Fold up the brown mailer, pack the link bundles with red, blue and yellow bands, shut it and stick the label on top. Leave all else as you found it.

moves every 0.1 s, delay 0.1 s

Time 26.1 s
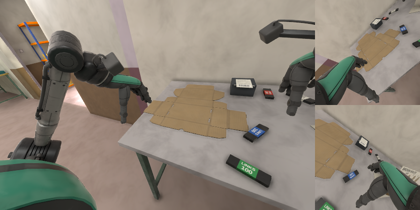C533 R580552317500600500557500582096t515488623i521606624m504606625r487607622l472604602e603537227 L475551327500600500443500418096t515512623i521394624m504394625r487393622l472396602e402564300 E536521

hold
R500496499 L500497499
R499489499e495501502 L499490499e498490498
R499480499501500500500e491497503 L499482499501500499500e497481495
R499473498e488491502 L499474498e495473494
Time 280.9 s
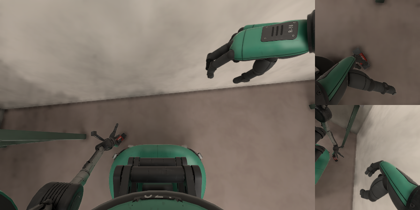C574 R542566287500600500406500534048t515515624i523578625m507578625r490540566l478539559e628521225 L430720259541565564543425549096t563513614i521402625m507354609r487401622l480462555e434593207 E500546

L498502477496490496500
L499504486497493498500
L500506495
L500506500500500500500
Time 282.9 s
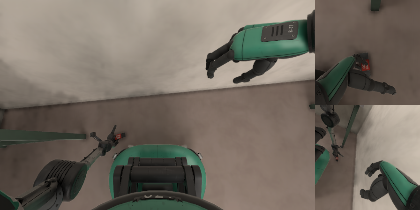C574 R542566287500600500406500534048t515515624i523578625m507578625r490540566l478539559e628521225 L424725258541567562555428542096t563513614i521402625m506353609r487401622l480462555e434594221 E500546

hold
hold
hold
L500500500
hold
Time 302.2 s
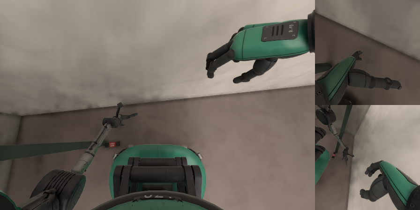C574 R542566287500600500406500534048t515515624i523578625m507578625r490540566l478539559e628521225 L450708278559580486568442455096t580510604i527357597m504365617r482355597l473423597e434594214 E500546

L493502490502538509500l498490499e505501498
L492502490501540509500l498491499e505500498
L490502490501541510500l499493500e505501499
L488502490500542510500l499495500e505500499
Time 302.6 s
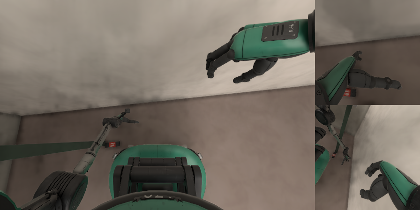C574 R542565287500600500406500534048t515515624i523578625m507578625r490540566l478539559e628521225 L446709274537586464546449427096t580510604i527357597m504365617r482355597l471412596e435594213 E500546

L487501490499542510500l499496500e505500498
L485501491499542510500l499496500e505501498
L484501492498542510500e505501498
L483500494498541510500l499497501e505500498
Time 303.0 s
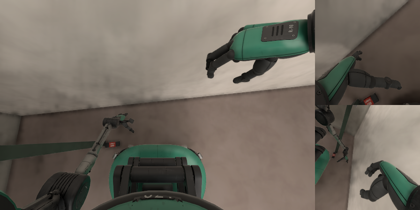C574 R542566287500600500406500534048t515515624i523578625m507578625r490540566l478539559e628521225 L438709269494588452498452412096t580509604i527357597m504365617r482355597l470405597e438594212 E500546

L484499495497540509500l499497500e505500499
L484499496497539509500l499497500e505500498
L485499497496537509500l500497500e505500499
L485499498496535508500l500497500e504500498
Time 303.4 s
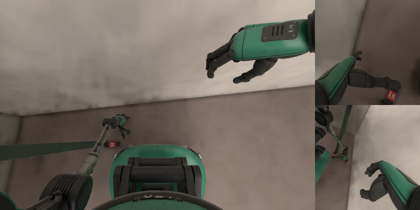C574 R542566287500600500406500534048t515515624i523578625m507578625r490540566l478539559e628521225 L432709268462584460463447424096t580509604i527357597m504365617r482355597l469401597e439594212 E500546

L486498499496533507500l500497500e504500499
L488498499496530507500l499497500e504500498
L489497501496527506500l499497500e504500499
L491498501496524506500l499496499e503500499
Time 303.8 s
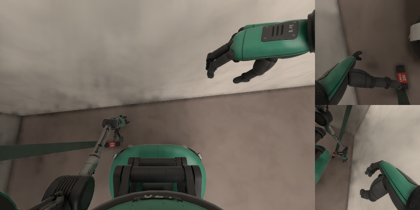C574 R542566287500600500406500534048t515515624i523578625m507578625r490540566l478539559e628521225 L425709268439576479439438451096t580509604i527357597m504365617r482355597l468397597e441594211 E500546

L492498501497521505500l499496499e502500499
L494499500497518504500l499496499e502500499
L495499501497514503500l499496499e502500500
L497499501498511502500l499496498e502500500
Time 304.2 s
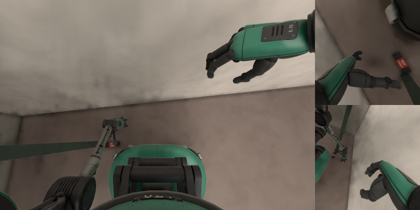C574 R542566287500600500406500534048t515515624i523578625m507578625r490540566l478539559e628521225 L421708269430571495432431474096t580509604i527357597m504365617r482355597l467391596e442594211 E500546

L498499501499507501500l499496498
L499499500499504501500l499496498
Ll499497498
L500499500500500500500l499496498
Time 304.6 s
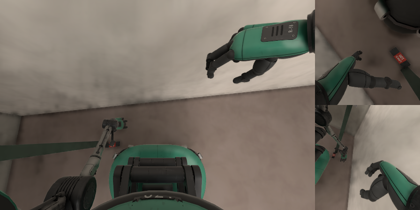C574 R542566287500600500406500534048t515515624i523578625m507578625r490540566l478539559e628521225 L420707269428569502431429484096t580509604i527357597m504365617r482355597l465385593e442595211 E500546

Ll499497497
L499500500l499496497
L499502495500501500500l499497497
L498505483499503501500e489499491
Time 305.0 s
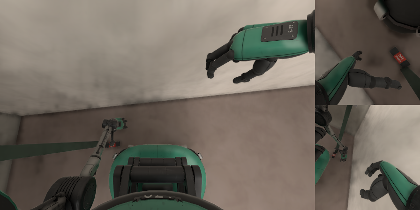C574 R542566287500600500406500534048t515515624i523578625m507578625r490540566l478539559e628521225 L420707269428570502431429484096t580509604i527357597m504365617r482355597l464380589e442594211 E500546

L497508472499504501500l499499498e481497485
L494510467498505501500l499497496e477496485
L495511468498505500500l499497496e479496489
L495512469498506500500l499497496e481496493
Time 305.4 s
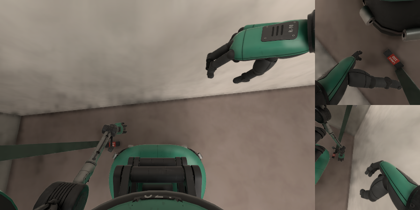C574 R542565287500600500406500534048t515515624i523578625m507578625r490540566l478539559e628521225 L418711258427568505431428489096t580509604i527357597m504365617r482355598l464380590e434593205 E500546

L494513471499506500500l499497496e489497496
L492516472499506501500e496499500
L492518473499506501500
L492519475499507501500
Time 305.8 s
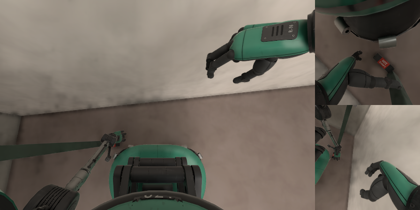C574 R542566287500600500406500534048t515515624i523578625m507578625r490540566l478539559e628521225 L415717247427568510432427496096t580509604i527357597m504365617r482355598l464380589e431593205 E500546

L494516480499506501500
L497509489
L500502497
hold
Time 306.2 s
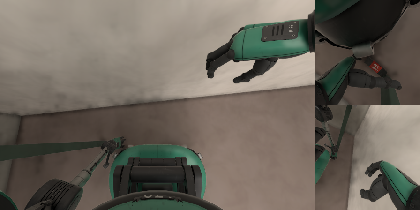C574 R542565287500600500406500534048t515515624i523578625m507578625r490540566l478539559e628521225 L413722240427567514433426501096t580509604i527357597m504365617r483355598l464380589e433593207 E500546

hold
hold
L498503499500501501500
L497505499500502501500
L498507499501502501500
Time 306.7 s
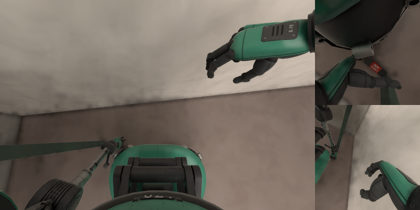C574 R542566287500600500406500534048t515515624i523578625m507578625r490540566l478539559e628521225 L413722240427566514433426502096t580509604i527357597m504365617r483355598l464379589e433593208 E500546

L498506500501502501500
L498506499501502501500
L498504500
L499504500
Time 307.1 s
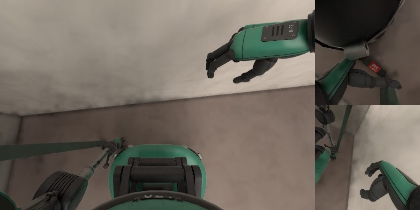C574 R542566287500600500406500534048t515515624i523578625m507578625r490540566l478539559e628521225 L412725240426565517434425503096t580509604i527357597m504365617r483355598l464379589e435594213 E500546

L499503499
L498502499
L496500499500500501500
L494499500
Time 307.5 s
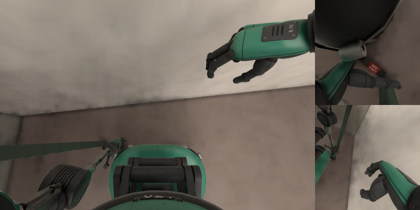C574 R542566287500600500406500534048t515515624i523578625m507578625r490540566l478539559e628521225 L411726239426565517435424503096t580509604i527357597m504365617r483355598l464379589e437594218 E500546

L494499499
L494500499
L495500499
L496500500500500501500m502502501
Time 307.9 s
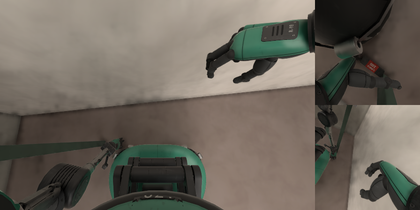C574 R542566287500600500406500534048t515515624i523578625m507578625r490540566l478539559e628521225 L409726240425564517435424502096t580509604i527357597m503364616r483355598l464379588e436594219 E500546

L497499499m502504503
Lm503507505
Lm504510506
Lm504512507
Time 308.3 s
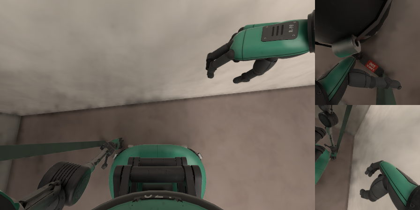C574 R542566287500600500406500534048t515515624i523578625m507578625r490540566l478539559e628521225 L409726239425564517435424502096t580509604i527357597m504363615r483355598l464379588e436594219 E500546

L497499499m504513507
L495499499m502513507
L494499499m501513507
L493498499
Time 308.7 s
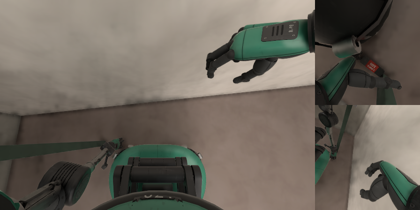C574 R542566287500600500406500534048t515515624i523578625m507578625r490540566l478539559e628521225 L409726239426565517435424502096t580509604i527357597m505364616r483355598l464379588e436594219 E500546

L493498499499500502500m500513507
hold
L494496500499500503500m501513507
L495494500m502513507
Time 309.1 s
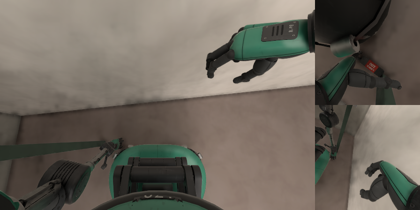C574 R542566287500600500406500534048t515515624i523578625m507578625r490540566l478539559e628521225 L409727239426565517434425502096t580509604i527357597m503364616r483355598l464379588e436594220 E500546

L495493500m503513507
L495492500500500503500m504513507
L495491500500500504500m504513507
L495490500
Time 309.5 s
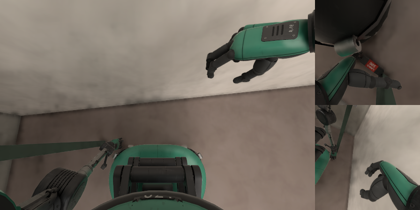C574 R542565287500600500406500534048t515515624i523578625m507578625r490540566l478539559e628521225 L409725239426565517435424503096t580509604i527357597m504363615r483355598l463379588e434594214 E500546

L495490500499500504500
L495490499499499504500m501513507
L495490499m500513507
L494490499500500504500m499513507
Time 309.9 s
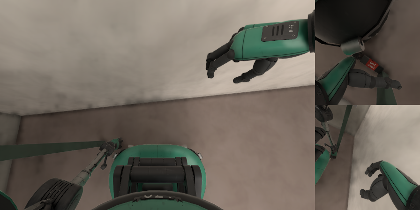C574 R542566287500600500406500534048t515515624i523578625m507578625r490540566l478539559e628521225 L409721239424563516437423503096t580509604i527357597m505363615r483355598l463378588e432593206 E500546

L494490500m498512507
L494491500499500504500m499511507
L494491500499500504500
L494491499m504511507
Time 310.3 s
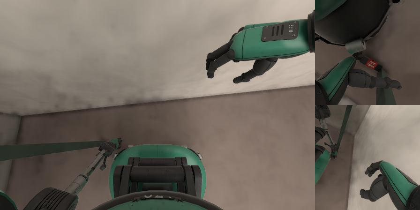C574 R542566287500600500406500534048t515515624i523578625m507578625r490540566l478539559e628521225 L408718239423561516438421504096t580509604i527357597m501362614r483355598l463378587e430592201 E500546

L494490499500500504500m506512507
L494491500m507513507
L494494500500499504500m507513507
Lm504513507
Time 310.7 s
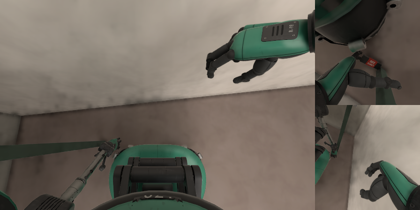C574 R542566287500600500406500534048t515515624i523578625m507578625r490540566l478539559e628521225 L408715239422560517440420504096t580509604i527357597m506362615r483355598l463378587e429591198 E500546

Lm501512507
Lm498512507
Lm496511507
L494495500499500504500m495511507
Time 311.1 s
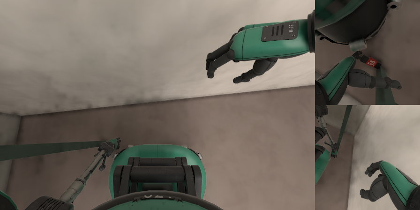C574 R542566287500600500406500534048t515515624i523578625m507578625r490540566l478539559e628521225 L408714239421560516440420503096t580509604i527357597m505362614r483355598l463378587e429590198 E500546

L493491501m497510507
L492488500499500505500m501511507
L491488499499500505500m506512507
L491488499499500505500m510514508
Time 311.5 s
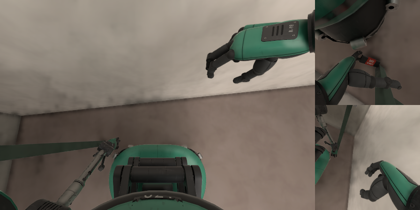C574 R542566287500600500406500534048t515515624i523578625m507578625r490540566l478539559e628521225 L407711239420558515442419504096t580509604i527357597m499362615r483355598l463378587e428589195 E500546

L490489499499500505500m510514508
L489489499499500506500m510514507
L488489499m506514507
L488490498499500506500m501514507e502498494
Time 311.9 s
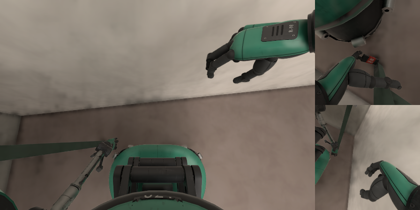C574 R542566287500600500406500534048t515515624i523578625m507578625r490540566l478539559e628521225 L405706239419556515444417504096t580509604i527357597m509363615r483355598l463378587e426587191 E500546

L487491498499499507500m496513507
L487491498499500507500m492511506
L486492499499500507500m490509506
L489495499m491507505
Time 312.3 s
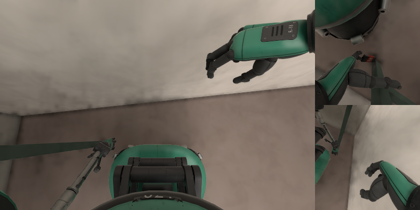C574 R542566287500600500406500534048t515515624i523578625m507578625r490540566l478539559e628521225 L402702239417554515446416505096t580509604i527357597m502366616r483355598l463378587e425586189 E500546

Lm498505505
Lm508505505
Lm510507505
Lm510508505
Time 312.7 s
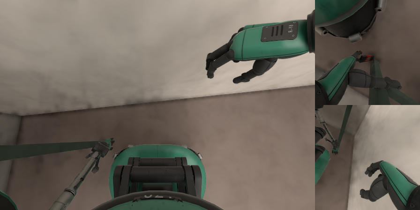C574 R542566287500600500406500534048t515515624i523578625m507578625r490540566l478539559e628521225 L401701239416553515447415505096t580509604i527357597m496363616r482355598l463378587e425586188 E500546

Lm510506503
Lm510506502
Lm510506502
Lm507509504
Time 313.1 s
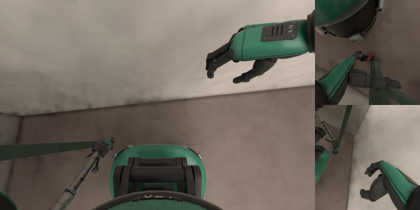C574 R542566287500600500406500534048t515515624i523578625m507578625r490540566l478539559e628521225 L401701239416553515447415505096t580509604i527357597m506362615r482355598l463378587e425586188 E500546

L495501499m502511507
Lm497509506
Lm493506505
L493500499m490505505
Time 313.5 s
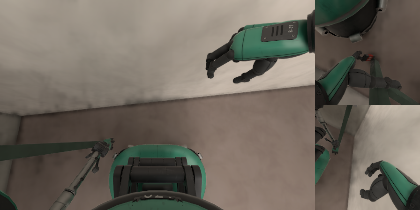C574 R542566287500600500406500534048t515515624i523578625m507578625r490540566l478539559e628521225 L401701239416553514447415505096t580509604i527357597m508365616r482355598l463378587e425586188 E500546

L491497499500500505500m490505504
L489495499500500506500m494508505
L488495498499499506500m503509505
L488495498499499506500m510508505
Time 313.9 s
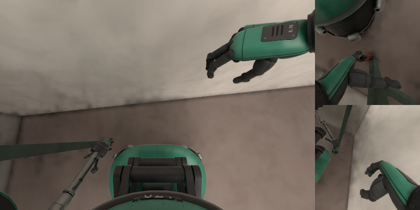C574 R542566287500600500406500534048t515515624i523578625m507578625r490540566l478539559e628521225 L399699238415551515449414505096t580509604i527357597m494365616r482355598l463378587e424585187 E500546

L488496498
L488497498499500506500m510504501
L489497499m510497496
L490497498499500505500m508490493
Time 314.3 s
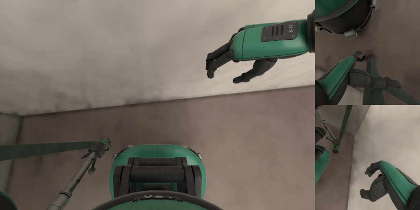C574 R542566287500600500406500534048t515515624i523578625m507578625r490540566l478539559e628521225 L395697238413548514453412505096t580509604i527357597m506374621r482355598l463378587e423585187 E500546

L491496498m504487492
L491497497499499503500m496488492
L491498497499499503500m490489493
L490499498499500503500m490494496
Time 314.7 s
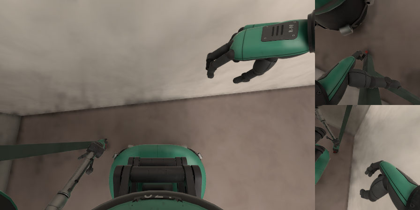C574 R542566287500600500406500534048t515515624i523578625m507578625r490540566l478539559e628521225 L392695238412545513455411506096t580509604i527357597m509366616r482355598l463378587e422584187 E500546

L490500499500500503500m490499500
L492500500m490504503
L496501500500500502500m495505505
Lm502505505
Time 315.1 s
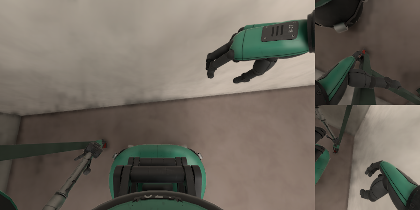C574 R542566287500600500406500534048t515515624i523578625m507578625r490540566l478539559e628521225 L388695237410543512458410506096t580509604i527357597m497368617r482355598l463378587e421584187 E500546

Lm507499501
Lm508496497
Lm510493494
Lm507494494
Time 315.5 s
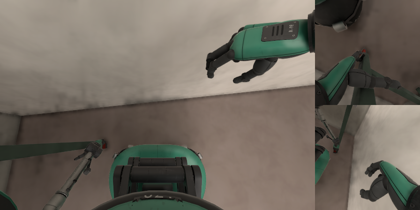C574 R542566287500600500406500534048t515515624i523578625m507578625r490540566l478539559e628521225 L388695237410542512459409506096t580509604i527357597m504368619r482355598l463378587e421584187 E500546

Lm505492493
L500499499m500491493
L500497499m495493496
L500497499m492498500
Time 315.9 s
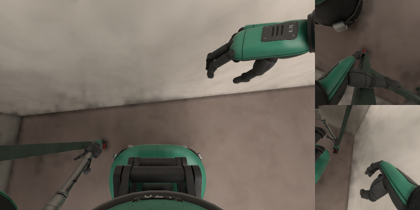C574 R542566287500600500406500534048t515515624i523578625m507578625r490540566l478539559e628521225 L388694237410542513458409506096t580509604i527357597m507363614r482355598l463378587e421584186 E500546

L499497500m491504504
L499496501m493505505
L500496500m501504503
L506496500m505501500
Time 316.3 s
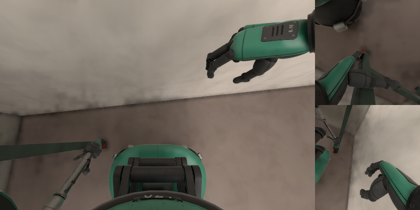C574 R542566287500600500406500534048t515515624i523578625m507578625r490540566l478539559e628521225 L388693237410542513459409506096t580509604i527357597m498365617r482355598l463378587e421583186 E500546

L512496501m506499499
L519498502501500498500
L522501504502499495500
L526506504502499492500
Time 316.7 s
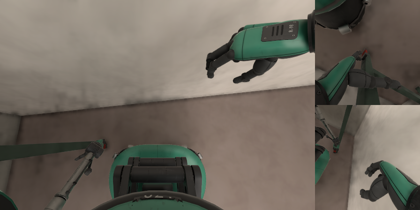C574 R542566287500600500406500534048t515515624i523578625m507578625r490540566l478539559e628521225 L393692237411544513457410506096t580509604i527357597m504365617r482355598l463378587e422583184 E500546

L529508505502500489500
L531510505503500488500
L531511505503499487500
L530512509503498488500
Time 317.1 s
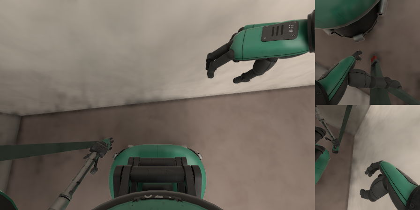C574 R542566287500600500406500534048t515515624i523578625m507578625r490540566l478539559e628521225 L404695239417554514446416503096t580509604i527357597m504365617r482355598l463378587e423583184 E500546

L527512514502497489500
L522514524501495491500
L516515533501493494500
L511514540501491496500
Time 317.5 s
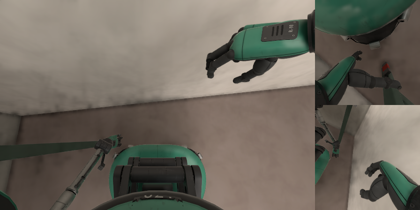C574 R542566287500600500406500534048t515515624i523578625m507578625r490540566l478539559e628521225 L415701245426566512434425498096t580509604i527357597m504365617r483355598l463378587e426586189 E500546

L509512543501491497500
L507509546502491497500e508511543
L506506544502492498500e506508541
L503503528502495499500
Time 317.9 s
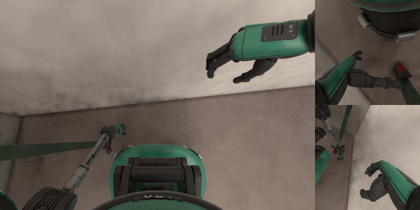C574 R542566287500600500406500534048t515515624i523578625m507578625r490540566l478539559e628521225 L419707264428569504431429486096t580509604i527357597m504365617r483355598l463378587e431593210 E500546

L502501511
hold
L500499500500500500500
hold
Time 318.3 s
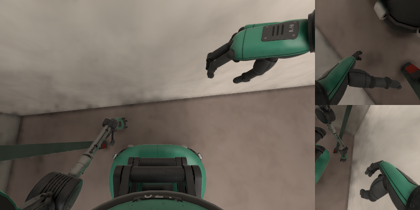C574 R542565287500600500406500534048t515515624i523578625m507578625r490540566l478539559e628521225 L420707269428569502431429483096t580509604i527357597m504365617r483355598l463378587e432593212 E500546

hold
Li500500501
Lt495502504i498504506m500508504r500502502
Lt477504512i493516516m499544509r500520515l501506506
Lt457504516i490528522m500578488r504571519l507541519
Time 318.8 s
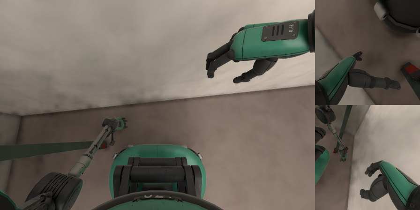C574 R542565287500600500406500534048t515515624i523578625m507578625r490540566l478539559e628521225 L420707269428569502431429484096t572511610i524362604m504381623r483361604l464380589e431593212 E500546

Lt451502513i492526518m502575458r507597485l514573501
Lt459499506i495522511m503542451r507575454l513570466
Li498512505r504530455l506537457
Lm500501491
